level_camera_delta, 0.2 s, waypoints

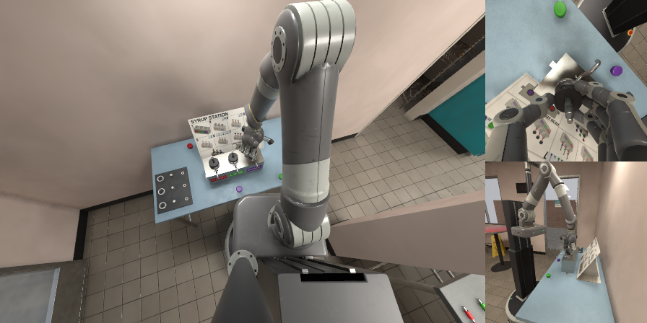R 54 767 464, 0 100 -1, -55 -1 -83, 48, tips 0 -33 175, 30 23 176, 0 38 179, -30 23 176. Base. Head 0 63. Camera 944, 0 89 45, 100 0 0

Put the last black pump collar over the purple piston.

R500505500500500500485t500513497i500499500m500479495r500498499 B500500500
